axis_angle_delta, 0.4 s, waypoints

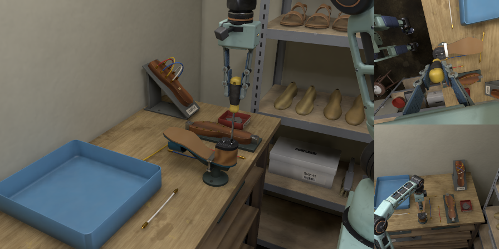R 432 -173 314, 0 0 -100, 100 6 0, 31. Base. Camera 127 677 657, 42 -79 -45, -88 -47 0

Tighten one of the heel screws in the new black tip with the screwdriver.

position: -0.1 0.1 -0.2; rotation: 0.00 0.01 -1.00 56.1; gripper: 2.1
